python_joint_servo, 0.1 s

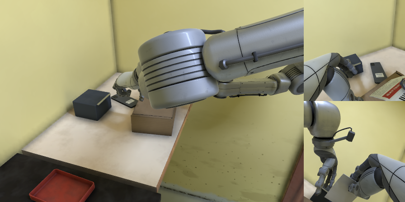R joints 2 20 -31 105 -62 -27 79, 620 -143 192, 80 11 -58, 58 8 81, 0, tips 17 44 134, 26 56 135, 7 57 134, -11 47 60. L joints 69 29 -97 86 13 -39 122, 706 -75 128, 8 -43 -90, -99 5 -12, 59, tips 12 -13 134, 26 -89 135, 7 -88 135, -11 -43 71. Torso joints 930. Base. Camera 378 637 544, 29 -82 -50, -95 -33 -1
right.servo_j([0.039, 0.350, -0.536, 1.838, -1.090, -0.473, 1.374])
right.gripper.move(0.000)
right.move_thumb(0.017, 0.044, 0.134)
right.move_index(0.026, 0.056, 0.135)
right.move_middle(0.007, 0.057, 0.134)
right.move_ring(-0.011, 0.047, 0.060)
left.servo_j([1.204, 0.507, -1.693, 1.501, 0.234, -0.689, 2.124])
left.gripper.move(0.059)
left.move_thumb(0.012, -0.013, 0.134)
left.move_index(0.026, -0.089, 0.135)
left.move_middle(0.007, -0.088, 0.135)
left.move_ring(-0.011, -0.043, 0.071)
torso.move(0.930)
base.move(0.000, 0.000, 0.000)

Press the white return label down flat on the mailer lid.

right.servo_j([0.005, 0.335, -0.511, 1.835, -1.153, -0.427, 1.418])
right.move_thumb(0.015, 0.052, 0.131)
right.move_index(0.024, 0.052, 0.133)
right.move_middle(0.006, 0.053, 0.132)
right.move_ring(-0.011, 0.046, 0.060)
left.servo_j([1.197, 0.504, -1.689, 1.494, 0.222, -0.689, 2.128])
left.move_ring(-0.011, -0.044, 0.071)
